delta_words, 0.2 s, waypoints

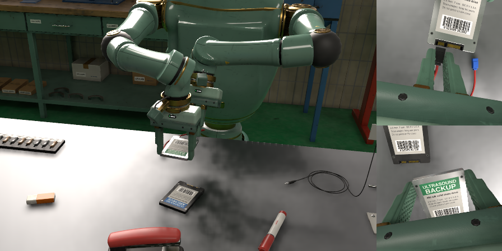R -20 511 847, 0 100 0, -95 0 30, 69. L 26 507 944, -14 89 -43, -95 -1 31, 13. Camera 595, 1 46 89, 100 -2 0

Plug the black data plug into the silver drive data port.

R near 1 tipaway 0 close 10 L right 0 close 13
